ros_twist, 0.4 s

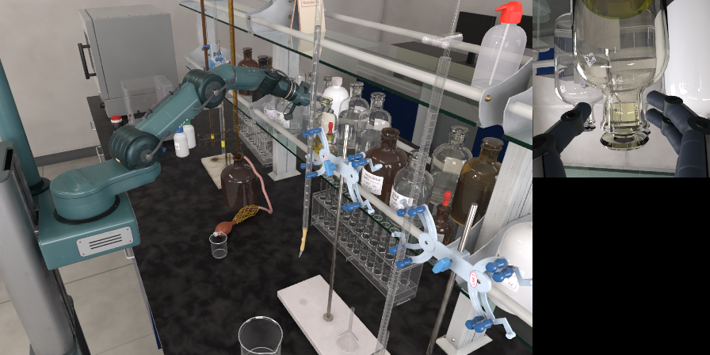R 817 147 459, 87 -13 -47, 15 99 0, 51, tips 0 -36 123, 10 30 123, -10 30 123. Camera 104 -886 917, 38 78 -50, 90 -44 -1

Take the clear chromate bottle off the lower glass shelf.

twist: {linear: {x: 0.002, y: 0.001, z: 0.000}, angular: {x: 0.00, y: 0.00, z: 0.00}}
gripper: {position: 0.037}
thumb: {thumb_x: 0.000, thumb_y: 0.014, thumb_z: 0.000}
index: {index_x: 0.000, index_y: -0.013, index_z: 0.000}
middle: {middle_x: 0.000, middle_y: -0.013, middle_z: 0.000}
